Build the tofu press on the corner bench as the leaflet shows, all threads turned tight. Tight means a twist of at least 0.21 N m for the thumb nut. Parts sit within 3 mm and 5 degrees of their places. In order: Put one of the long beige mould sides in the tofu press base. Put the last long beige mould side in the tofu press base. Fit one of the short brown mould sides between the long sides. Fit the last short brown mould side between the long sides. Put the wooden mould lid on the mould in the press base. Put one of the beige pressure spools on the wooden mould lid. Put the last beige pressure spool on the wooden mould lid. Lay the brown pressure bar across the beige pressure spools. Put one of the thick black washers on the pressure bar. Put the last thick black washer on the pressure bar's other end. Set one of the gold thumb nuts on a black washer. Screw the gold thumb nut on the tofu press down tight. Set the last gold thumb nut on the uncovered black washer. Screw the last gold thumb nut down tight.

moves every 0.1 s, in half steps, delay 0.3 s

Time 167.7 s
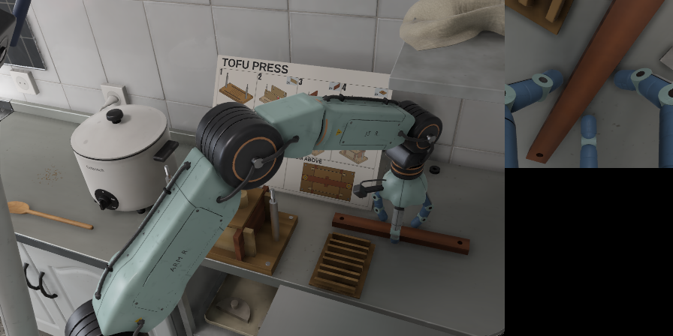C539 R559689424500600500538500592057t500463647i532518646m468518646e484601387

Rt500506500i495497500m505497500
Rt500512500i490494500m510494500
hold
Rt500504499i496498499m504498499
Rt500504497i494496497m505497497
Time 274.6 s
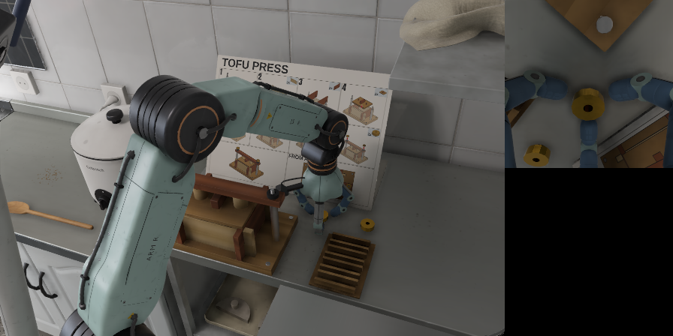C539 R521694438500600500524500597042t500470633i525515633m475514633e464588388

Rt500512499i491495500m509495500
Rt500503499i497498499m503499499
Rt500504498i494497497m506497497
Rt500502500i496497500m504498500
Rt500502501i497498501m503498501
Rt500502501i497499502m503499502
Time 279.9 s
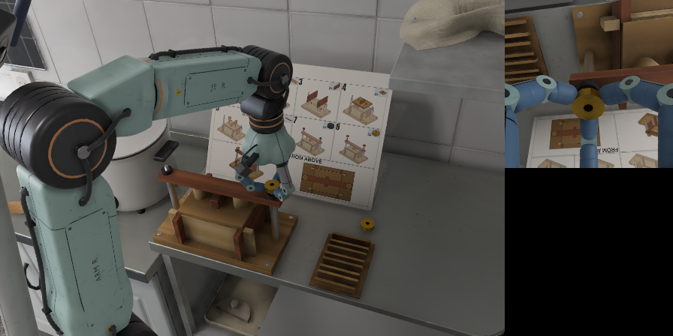C539 R495654421500600498450502587024t500479633i517509633m483510633e435573361

R500498498
R500500498502500500500i493496495m507497495
R498500500504500499500
R498500500504512499500
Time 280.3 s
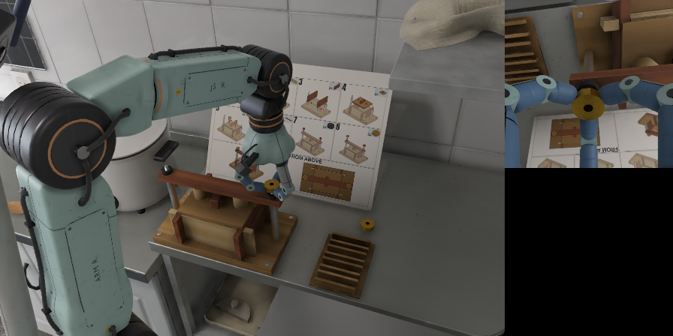C539 R495654421500600498450502587024t500479633i517509633m483510632e435573361

R499500498502532500500t500504497m507497496
R500500498500560502500
R498500500500586502500
R498500500500602500500
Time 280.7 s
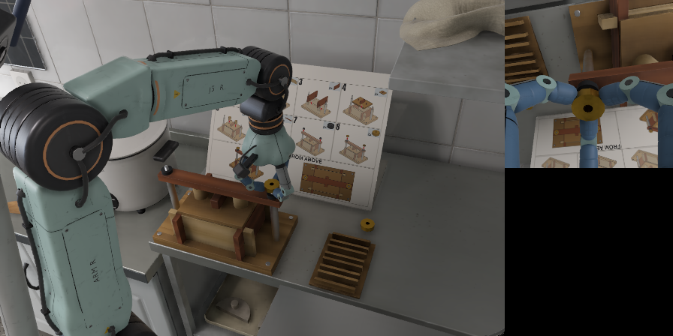C539 R495654421501600501456500590024t500479633i517509632m483510632e435573360

R498500500500606500500
R498500500500608502500
R498500500500608502500
R498500500500606500500
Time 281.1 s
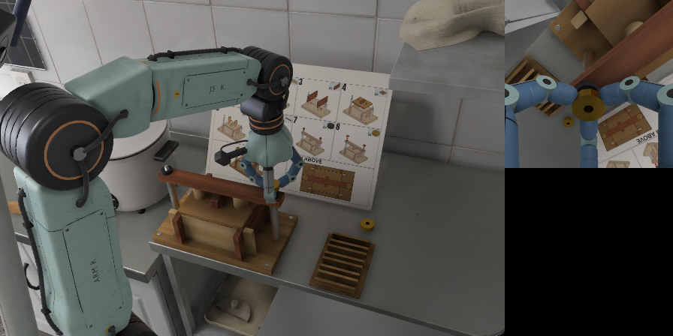C539 R495654421501600500519500598024t500479632i517510632m483510632e435573360

R498500500500606500500
R498500500500608502500
R498500500500606502500
R498500500500606500500
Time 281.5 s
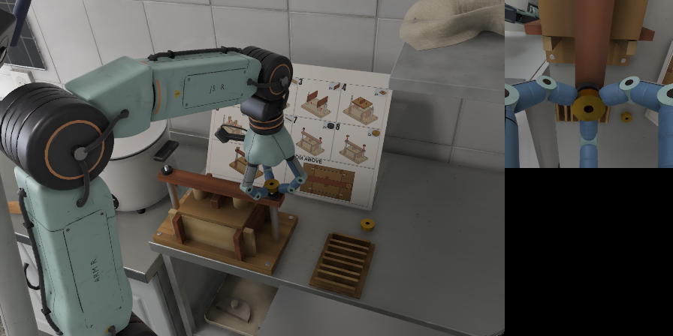C539 R495654421501600500584500555024t500479632i517510632m483510632e435573360

R498500500500608500500
R500500500500608502500
R500500500500606502500
R500500502500606500500
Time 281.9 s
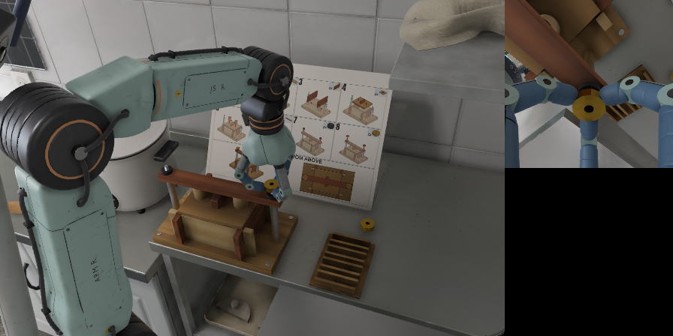C539 R495654421500600500598500478024t500479632i517510632m483510632e435573360

R500500502500606500500
R500500500500606502500
R500500500500606502500
R500500500500606500500
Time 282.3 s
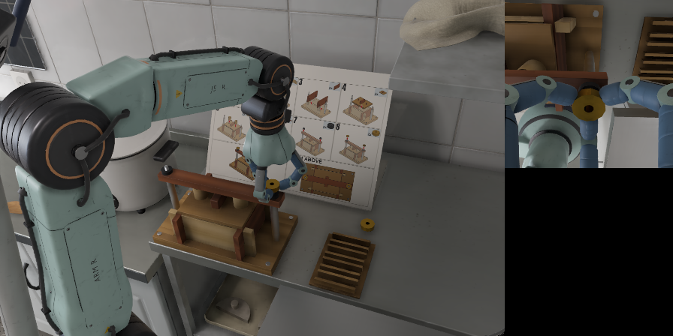C539 R495654421500600500553500415024t500479632i517510632m483510631e435573361

R500498500500606500500
R500498500500582500500
R500500500500540500500
hold
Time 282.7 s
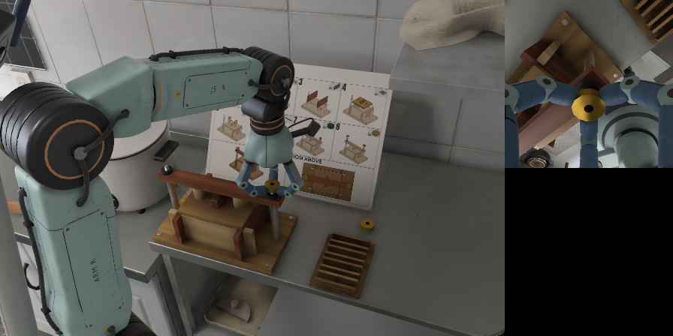C539 R495654421500600500476500403024t500479632i517510632m483510631e435573361

hold
Rt500502499i494496496m505497497
Rt500501500i498499499m502499499
Rt500499500i501501500m499501500
Rt500497500i503502500m497502500
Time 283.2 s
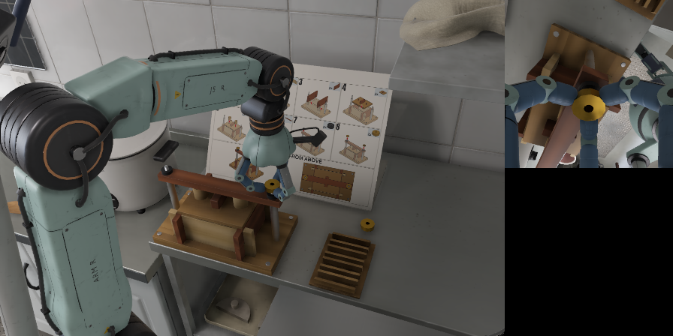C539 R495654421500600501451500413024t500479632i517509632m483510631e435573360

hold
hold
Ri502501500m499501500
Rm499501500
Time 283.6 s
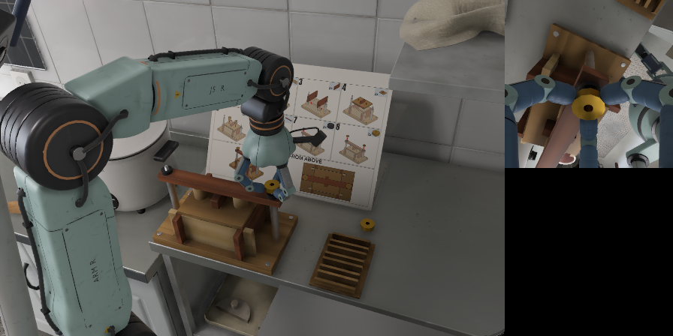C539 R495654421500600501451500413027t500477632i519510632m481511632e435573360

R500500500500498502500m499501501
R500500500500478500500m499501501
R500500500500452500500
R498500500500424500500
R500500500500402498500m499500500
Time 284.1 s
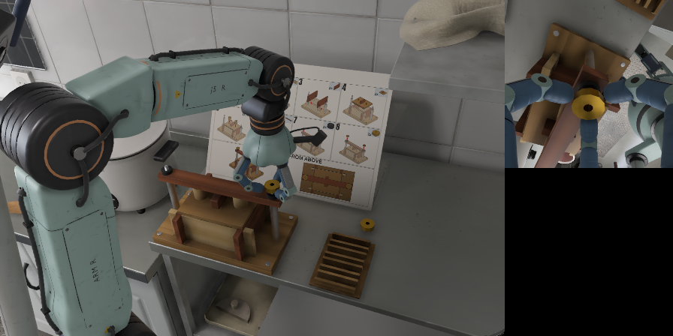C539 R495654421499600500453500412032t500476632i521512632m479512632e435573361

R500500500500392498500
R500500500500390498500
R500500500500390498500
R500500500500390498500
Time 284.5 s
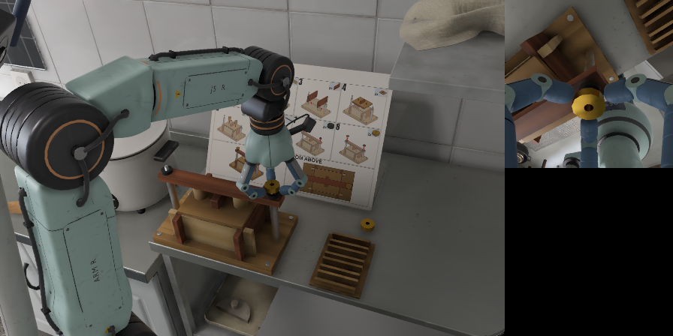C539 R495654421500600500512500401033t500475632i521512632m479512633e435573360

R500500500500390500500
R500500500500390500500
R500500500500390498500
R500500500500392498500
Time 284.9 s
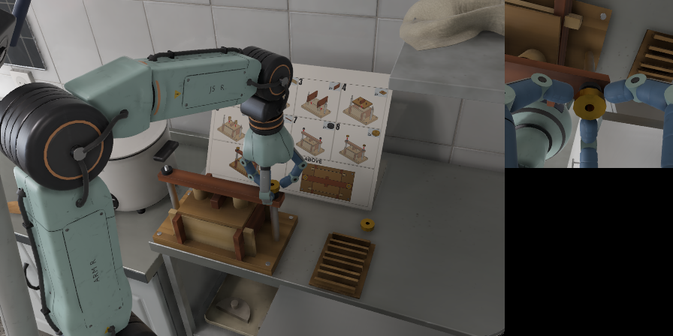C539 R495654421500600500581500441033t500475632i521512632m478512633e435573360

R500500500500390498500
R500500500500390500500
R500500500500390500500
R500500500500390498500
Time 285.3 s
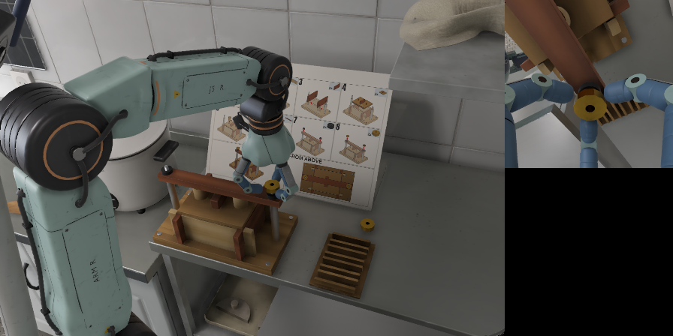C539 R495654421500600500598500520033t500475632i521512632m478512633e435573360

R500500500500390498500
R500500500500392498500
R502500500500392498500
R500500500500390498500
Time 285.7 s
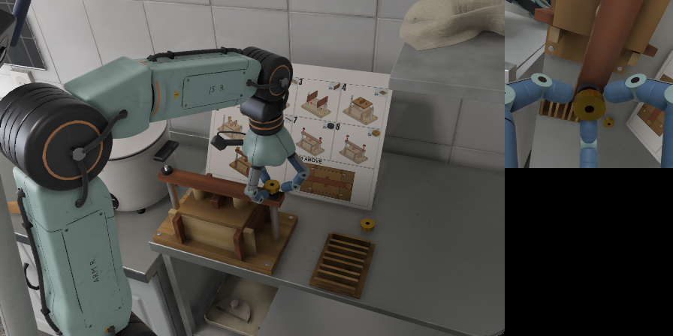C539 R495654421500600500552499585033t500475632i521512632m478512633e435573360

R500500500500390500500
R500500500500390500500
R500500500500390498500
R500500500500390498500
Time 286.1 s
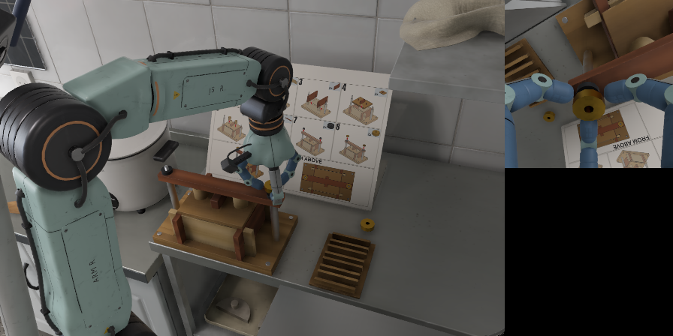C539 R495654421500600501473499596033t500475632i521512632m478512633e434573360

R500500500500388498500
R500500500500390498500
R500500500500390498500
R500500500500394498500
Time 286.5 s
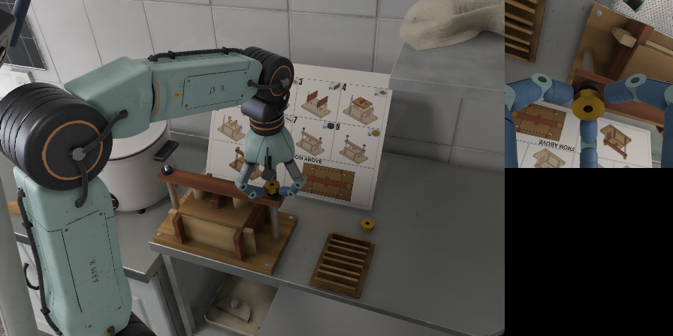C539 R495654421500600501411499546033t500475632i521512632m478512633e435573360

R500500500500412498500
R500500500500436500500
R500500500500466500500
hold
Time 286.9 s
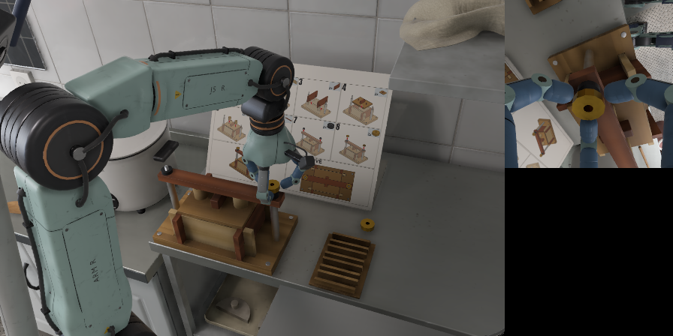C539 R495654421500600501405500469033t500475632i521512632m478512633e435573360

hold
R498500500500500500500t500505500i496498500m504498500
hold
R500500500m504498500
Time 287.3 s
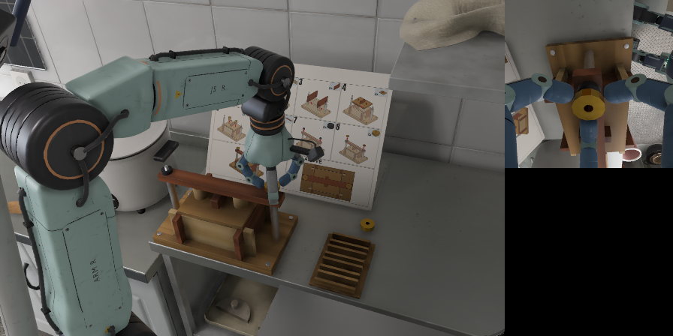C539 R495654421499600501414500449033t500475632i521512632m478512633e435573360

Rt500498500i496498500m504498500
Rt500500499i498499498m502499498
Rt500503498i496497497m504497497
R500500500500504500500t500505497i494496495m506496495
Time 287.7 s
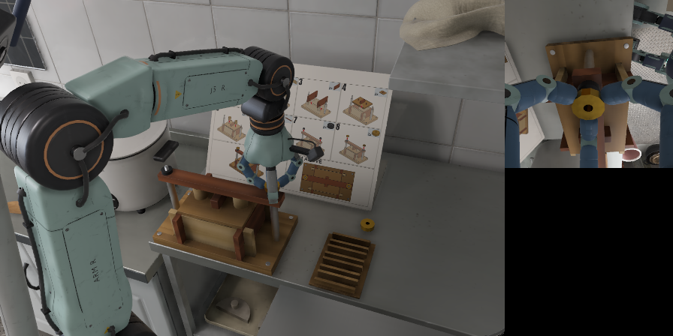C539 R495654421499600501414500449026t500478632i518510633m482510633e435573360

R500500500500524500500i494497496
R500500500500548500500t500505499i493497497m507496497
R500498500500576502500t500503500i496498499m504498499
R500498500500598502500
R500500500500610502500t500503498m504497497
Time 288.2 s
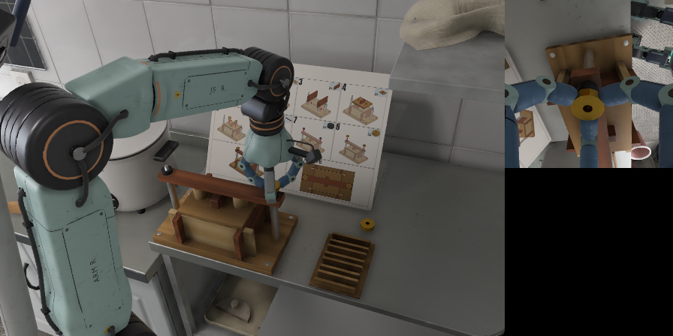C539 R495655421500600501408500460024t500479631i517510631m483510631e435573360

R500500500500610502500t500504498i494497497m505496497
R500500500500610502500i493497496m506495496
R500500500498610501500t500504498
R500500498498610501500
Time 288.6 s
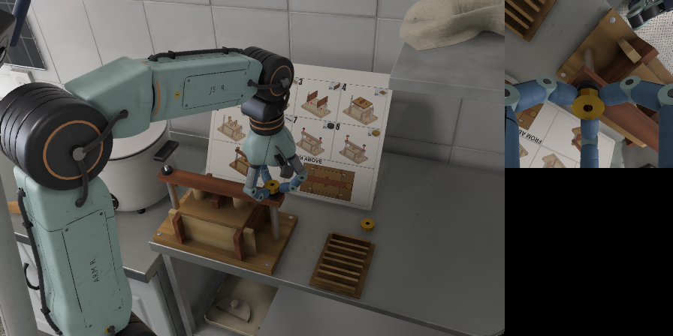C539 R495654421500600501405499531024t500479632i517510632m483511632e435573360

R500500498500612502500
R500500498500612502500
R500500498500610502500
R498500500500612502500
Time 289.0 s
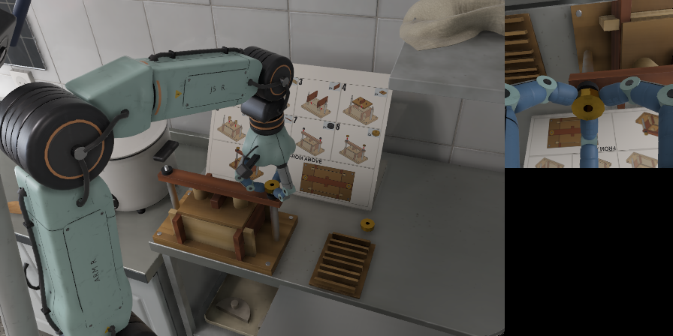C539 R495654421500600500458500591024t500480632i517510632m483510632e435573360

R499500498500610500500
R499500498500610502500
R498500500500610502500
R498500500500610502500
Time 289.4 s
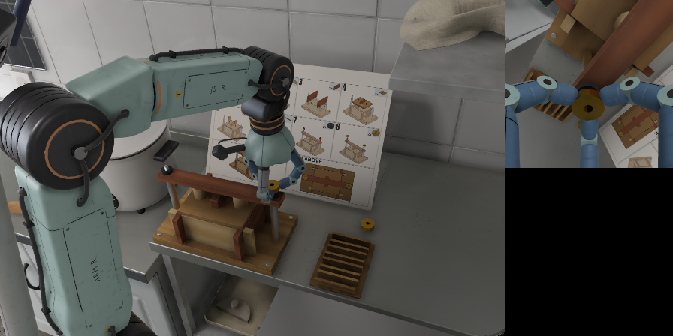C539 R495655421500600500539500592024t500480632i517510632m483510632e435573360

R498500500500612502500
R498500500500610502500
R498500500500610500500
R498500500500610500500
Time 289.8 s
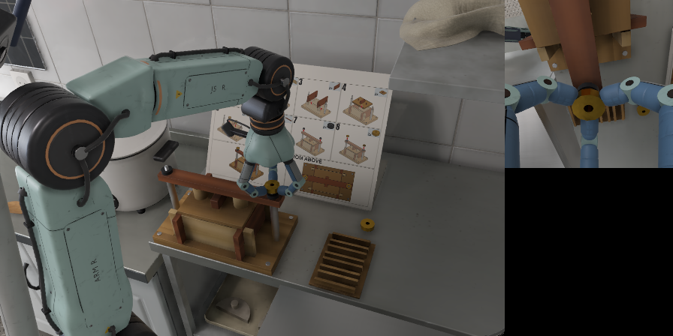C539 R495655421500600500594500534024t500480632i517510632m483511632e435573361

R498500500500612502500
R498500500500610502500
R498500500500610502500
R498500500500610502500
